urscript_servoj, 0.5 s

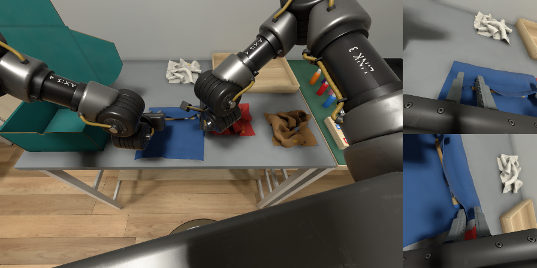R joints 104 11 -123 127 -70 -51 125, 537 -117 46, 72 11 -69, 69 -20 69, 18. L joints 101 7 -124 120 -60 -62 6, 566 48 49, 81 -23 -54, -26 -97 3, 24. Torso joints 630. Base. Head -14 55. Camera 120 -18 515, 56 -14 -82, -24 -97 0
servoj([1.8238, 0.1994, -2.1539, 2.2222, -1.2246, -0.8952, 2.1865]) # right
rq_move(213) # right
servoj([1.7622, 0.1166, -2.1589, 2.0878, -1.0465, -1.0907, 0.1088]) # left
rq_move(199) # left
set_torso([0.630])
set_base([0.000, 0.000, 0.0000])
set_head([-0.2435, 0.9610])

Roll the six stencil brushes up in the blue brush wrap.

servoj([1.8446, 0.1809, -2.1596, 2.2541, -1.2572, -0.8883, 2.2519]) # right
servoj([1.7714, 0.1039, -2.1559, 2.1179, -1.1167, -1.0951, 0.1924]) # left
